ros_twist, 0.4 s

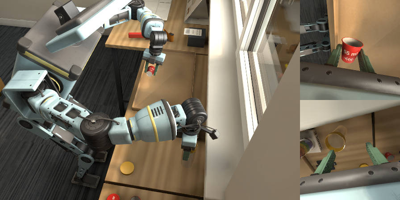R 658 -302 173, -1 1 -100, 0 -100 -1, 78. L 430 217 77, -17 -13 -98, 98 -11 -15, 41. Base. Camera 614 -845 1002, -12 67 -73, 98 17 0

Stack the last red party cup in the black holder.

right_twist: {linear: {x: 0.000, y: 0.000, z: 0.000}, angular: {x: 0.00, y: 0.00, z: 0.00}}
right_gripper: {position: 0.078}
left_twist: {linear: {x: 0.008, y: -0.282, z: 0.108}, angular: {x: -1.43, y: 0.46, z: -0.30}}
left_gripper: {position: 0.041}
cmd_vel: {linear: {x: 0.000, y: 0.000}, angular: {z: 0.000}}
